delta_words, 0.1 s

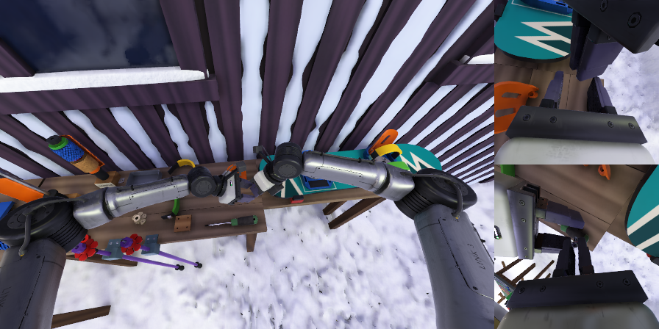R 34 508 252, -42 91 -4, 73 36 58, 10. L 3 533 257, 81 59 9, 11 0 -99, 43. Base. Head -6 55. Camera 662, 0 82 57, 100 0 0

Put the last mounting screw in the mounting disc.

R right 0 close 9 L right 0 open 7 B500500500
